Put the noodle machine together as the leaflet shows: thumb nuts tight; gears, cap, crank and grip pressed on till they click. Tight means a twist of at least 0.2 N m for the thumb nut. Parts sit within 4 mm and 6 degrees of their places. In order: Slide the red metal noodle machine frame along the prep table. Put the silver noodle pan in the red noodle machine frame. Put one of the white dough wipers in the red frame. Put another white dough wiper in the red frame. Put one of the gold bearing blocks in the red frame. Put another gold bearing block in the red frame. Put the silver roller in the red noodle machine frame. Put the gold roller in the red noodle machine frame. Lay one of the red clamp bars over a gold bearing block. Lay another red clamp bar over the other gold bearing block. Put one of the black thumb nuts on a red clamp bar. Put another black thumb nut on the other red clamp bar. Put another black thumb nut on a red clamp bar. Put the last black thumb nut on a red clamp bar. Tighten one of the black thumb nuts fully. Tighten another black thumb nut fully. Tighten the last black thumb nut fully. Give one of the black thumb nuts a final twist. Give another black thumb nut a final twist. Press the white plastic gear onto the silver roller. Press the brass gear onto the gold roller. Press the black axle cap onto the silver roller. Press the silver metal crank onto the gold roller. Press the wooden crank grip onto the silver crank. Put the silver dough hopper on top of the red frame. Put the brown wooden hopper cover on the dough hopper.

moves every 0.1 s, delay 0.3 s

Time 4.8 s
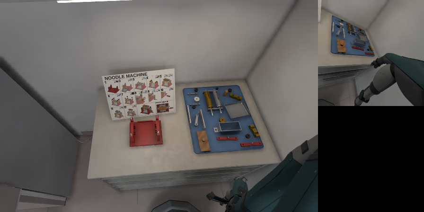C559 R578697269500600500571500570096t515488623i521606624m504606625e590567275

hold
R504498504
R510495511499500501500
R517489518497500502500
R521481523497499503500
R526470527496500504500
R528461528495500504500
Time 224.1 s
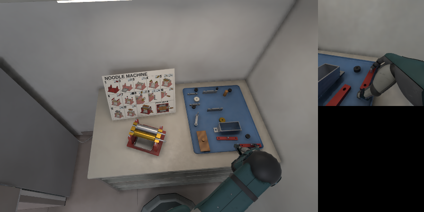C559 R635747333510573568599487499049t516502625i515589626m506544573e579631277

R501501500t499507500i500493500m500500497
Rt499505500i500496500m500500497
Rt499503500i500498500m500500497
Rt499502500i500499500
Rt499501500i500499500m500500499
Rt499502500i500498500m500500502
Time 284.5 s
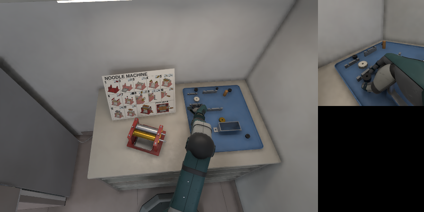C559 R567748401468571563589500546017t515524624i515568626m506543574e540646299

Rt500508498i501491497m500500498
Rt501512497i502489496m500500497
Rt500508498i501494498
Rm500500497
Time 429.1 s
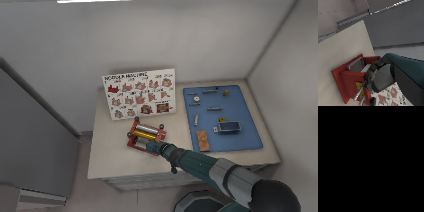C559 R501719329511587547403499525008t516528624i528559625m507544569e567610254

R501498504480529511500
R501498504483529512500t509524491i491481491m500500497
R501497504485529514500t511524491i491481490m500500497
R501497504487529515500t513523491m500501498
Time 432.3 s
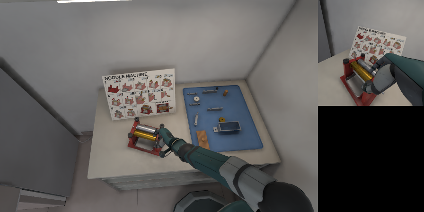C559 R499711331455589503479486597024t515520624i515574625m506543574e571609252

R460493505522467476500
R460496504522467476500
R461500503523467477500
R463503502524467478500
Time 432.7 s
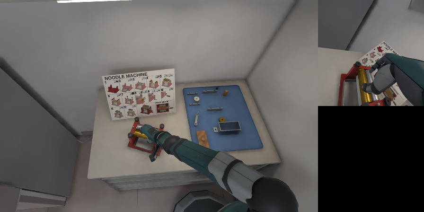C559 R483707335488597521426477564024t515520624i515574625m506543574e564611256

R467509503524468479500
R473514504522472481500
R484516504515481487500
R493514503509490493500
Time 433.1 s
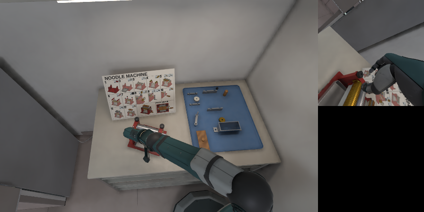C559 R470708338500588547403489522024t515520624i515574625m506543574e555616261

R498509501504496498500
hold
R500501500500500500500
R500500500
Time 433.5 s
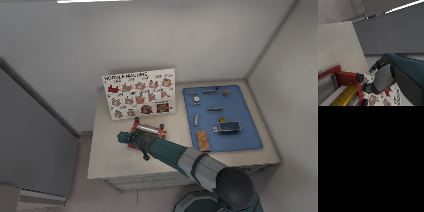C559 R466713340501580561400500502024t515520624i515574625m506543574e550620264

R501501500
R502506500
R504511501
R503514502
R502512503500500500500t500504500i500495500
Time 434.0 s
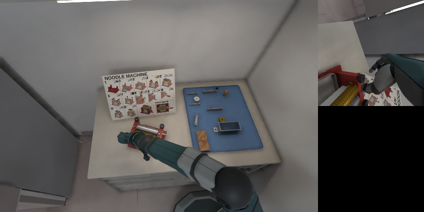C559 R466714340501580561400500502024t515520624i515574625m506543574e550620264

R500507503
R500503501t500504500i500495500
R500501500500500500500t500504500i500495500
Ri500495500
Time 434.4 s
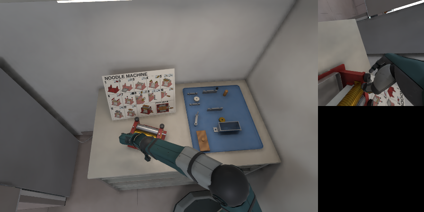C559 R467719341502579561400500503020t515522624i515571625m506543574e548622266

Rt500504500i500495500
Rt500504500i500495500
Rt500504500i500497500
Rt500508498i501491497m500500499
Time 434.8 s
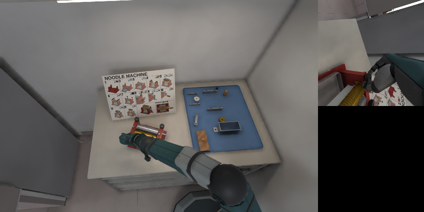C559 R467719341502579561400500503014t515526624i516566626m506543574e548622266

Rt501517495i502482494m500500497
Rt502525491i504475490
Rm500500497
R500499500498502500500t502525491i505474490m500500497
R499498502486511502500m500500497
R498497504475522504500m500500497
R499497506472528506500
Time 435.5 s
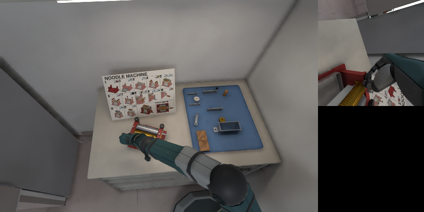C559 R467719341502580560400500504009t516529624i515564625m506544570e548622266

R500497505475529508500i504476490m500500497
R501497505478529509500
R502498505481529511500t507525491m500500497
R504498505483529512500
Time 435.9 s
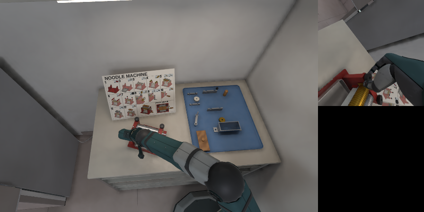C559 R466719341510596525408499538009t511529624i515562625m506544567e547624269

R505498504485529514500t511526491i504478491m500501498
R506499503486529516500
R506499503487529518500
R507500502488529520500t514526491m500501499
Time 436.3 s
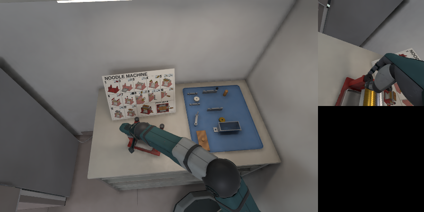C559 R466719342500600500427500569009t508529624i516561625m506544564e547625271

R508501501490529523500
R509502501491530529500t517525492
R509503500493528531500
R507503500496518522500t519524491
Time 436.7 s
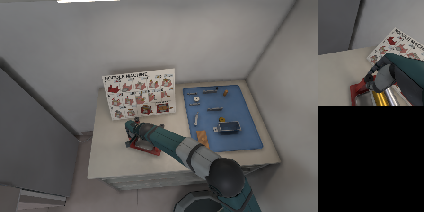C559 R467719342466593488466499594008t506530623i516562625m506545563e550623270

hold
Rt520523492i503475490
hold
R503500502t514517496i502480493
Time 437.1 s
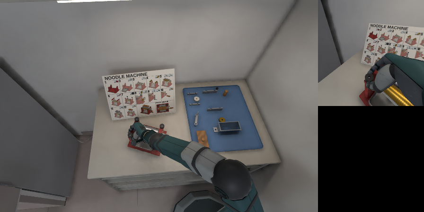C559 R467719341438578495491500600008t506532622i517564626m506545563e551622269

R501500501t504506499i499493498
R500499500500500500500t499499500i498501500
R502496502t500496500i498503500
R505493503500501500500t501494500i499504499
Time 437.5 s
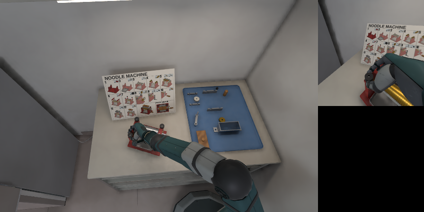C559 R467719341438578495491500600008t507532622i519565626m506545563e551622269

R507489503t505488501i498508499m500499505
R507488502t507490502m500498507
R504492501t507494502i498504500m500498507
R501498500500500500500m500500506
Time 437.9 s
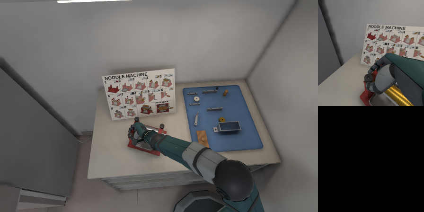C559 R469716342438578495492500600020t508523623i517572626m506545565e553620268

R500500500t503500501m500500505
Ri500499500
R500498501502498499500t501500500
R500492505510489490500
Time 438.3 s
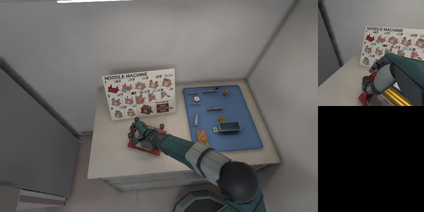C559 R469715342438578495492500600024t514519624i515575626m506543573e554619267

R499487510518479480500
R499486514523474475500
R500488516525472474500
R501492518525472473500
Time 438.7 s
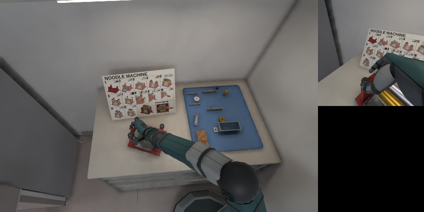C559 R470712344450587498477489597024t515520624i515574626m506543574e555619267

R502494518525471473500
R502498518525471473500
R503500518525471473500
R504504518524471472500
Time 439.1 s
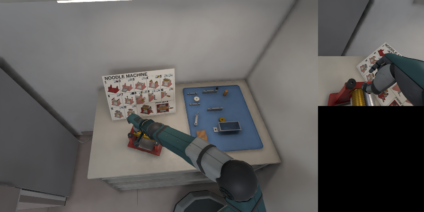C559 R472709353487597522430475567024t515520624i515574626m506543574e554620269

R505508517523472473500
R504512514519478479500
R503514510513485486500
R502509505507492493500
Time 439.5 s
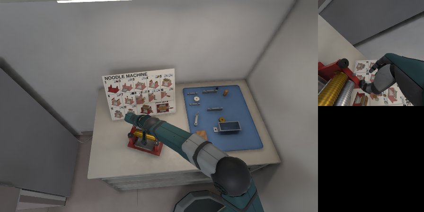C559 R474710360506587549405490530024t515520624i515574626m506543574e551623272

hold
R500500500
hold
R500501500
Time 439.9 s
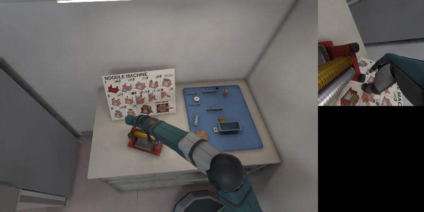C559 R475713363509579561401500516024t515520624i515574626m506543574e550625274

R500506501
R500512503
R500515505
R501513504t501505500i500494500
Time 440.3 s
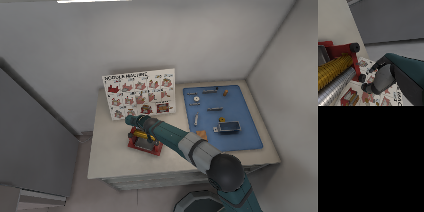C559 R474714363509579560401499516024t515520624i515574626m506543574e549626274

R501507502500500500500
Rt500505500i500494500
Rt500504500i500494500
Rt500504500i500494500
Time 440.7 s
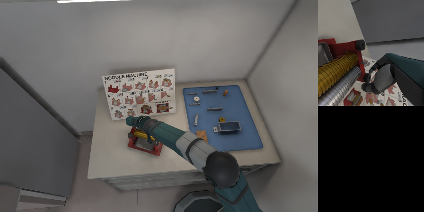C559 R475719365510579560401500516019t515523624i515570626m506543574e548628276

Rt500504500i500494500
Rt500501500i500497499
Rt501510497i502488496m500500499
Rt501519494i503480492m500500497
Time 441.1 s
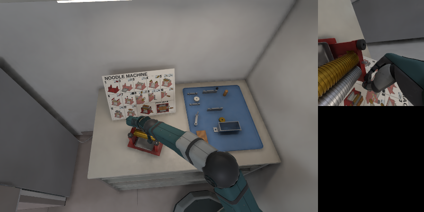C559 R475719365510579560401500516013t515526625i515565626m506543574e548628276

Rt502526491i504474489
Ri504475490m500500497
Ri505475490m500500497
R500499500497502501500m500500497
R499499502486511504500m500500497
R500500502475521507500
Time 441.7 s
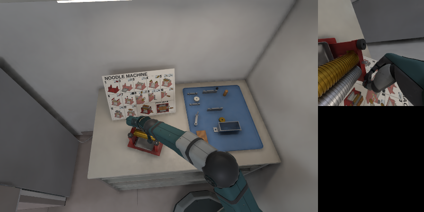C559 R475719365510579560401500516010t516528624i517563625m506544570e548628276

R500498503472527509500t506525491i491478490m500500497
R500498503475529510500
R501496504479529512500t512521493i494479491m500500497
R503496504482529514500t515523492i504479491m500501497
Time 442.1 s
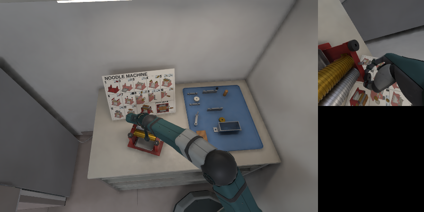C559 R475720366514593533409499541007t510530623i526560625m506544567e547631279

R503497503485529515500t514525491i504477491
R503498502487529516500i502476490
R504498502488529518500i503477490
R505498502490530520500
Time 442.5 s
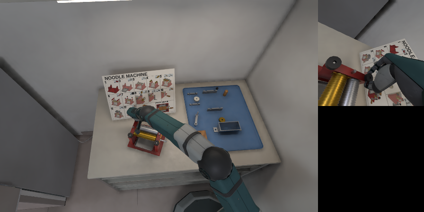C559 R475720366505600505430500571009t511529623i517562625m507544564e547633282

R505499500492530522500i501475489
R506500500493529525500t513524491i503476490
R507501499495529530500
R508502499497527532500t516524492
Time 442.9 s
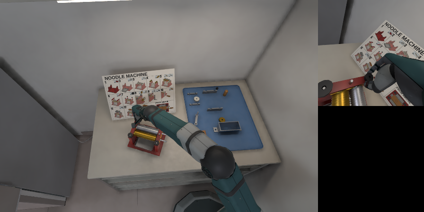C559 R475719366478597492465500594009t511529623i515563625m507545563e549631281

R507503499499518522500
Rt521521493
R501502502501502503500
hold
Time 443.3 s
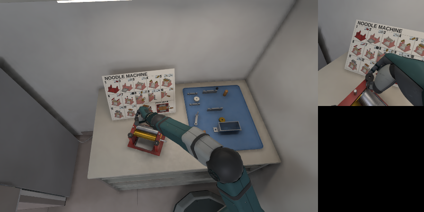C559 R476719365438579502504501600008t508532622i515566626m507545563e552627279

R499501502
Rt512516495i503479493
R499500501500500500500t505505499i501493498
R500500500t500499500i500501500
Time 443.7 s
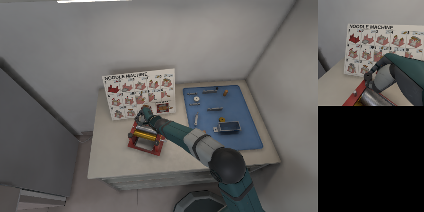C559 R476719365437577503506501600008t510532622i515565626m507545563e552627279

R500497501t500497500i500503500
R502494502t501495500i500504500
R504490502501500500500t503489501i500508499m500501503
R506488501t505488501i500507499m500498507
R504492500t504493502i500503500m500499509
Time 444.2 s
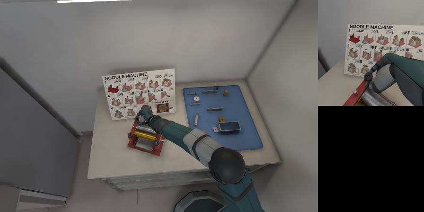C559 R476718366437577503506501600013t509528623i515569626m507545563e553627278

R502497500t503499501m500499507
Rm500500505
R500500500500500500500
R499500499
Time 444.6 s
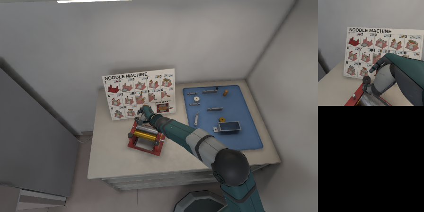C559 R477715366437577504506500600026t514518624i515575626m507543571e554625277

hold
R499500500
R499500500
hold
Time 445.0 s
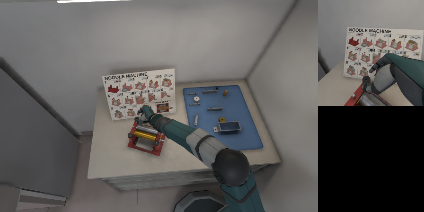C559 R477715366437577504506500600023t515520624i515574626m507543574e554625277

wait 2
R498498499508488488500
R495496498517476476500
R494494497521469471500
R493494496522469471500
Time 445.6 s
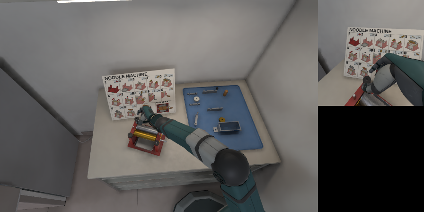C559 R477715366438578504505499600023t515520624i515574626m507543574e554625277

R493495495522468471500
R493496494522468471500
R494497494522468472500
R494498494523468472500
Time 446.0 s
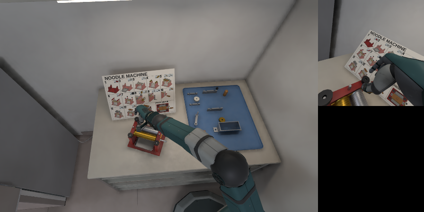C559 R476713365476596513451476584023t515520624i515574626m507543574e553625276

R495500493523467472500
R496501494522469473500
R498504496518475478500
R499506498513482485500
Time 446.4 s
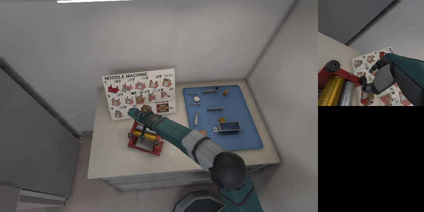C559 R475712363500593537415481550023t515520624i515574626m507543574e551625274

R500505500507490492500
R500502500
hold
hold
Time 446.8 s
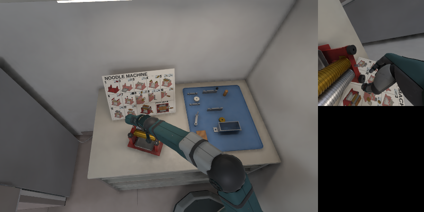C559 R474713363509580559401499517023t515520624i515574626m507543574e550625274

R500500500500500500500
R500501501
R501506503
R502512505
R502514505500501500500
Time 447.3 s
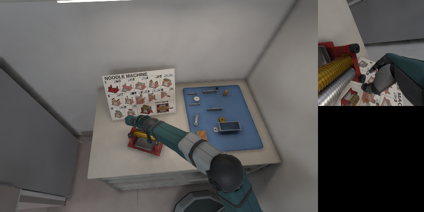C559 R474714363509579560401500515023t515520624i515574626m507543574e550625274

R501512504t500504500i500493499
R500507502
R500503501t500504500i500493500
Rt500504500i500495500
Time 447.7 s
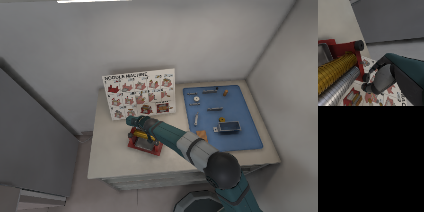C559 R475719365510579560401500516022t515521624i515573626m507543574e548628276

Rt500504500i500495500
Rt500504500i500494500
Rt500504500i500499500
Rt500504500
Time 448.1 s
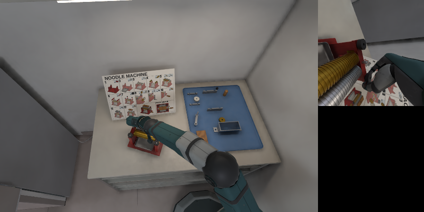C559 R475719365510579560401500516013t515526624i515565626m507543574e548628276

Rt500505499i501492498
Rt501514496i503482495m500500497
Rt503523492i505474490
Rt503525491i505473489m500500497
Ri504473489m500500497
Rm500500497
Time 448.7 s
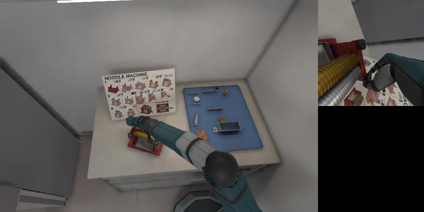C559 R475719365510579560401500516009t516529624i518563626m507543572e548628276

R501499500498502501500t503525491m500500497
R500498503487511504500m500500497
R500497505476522507500
R500497506473528510500m500500497
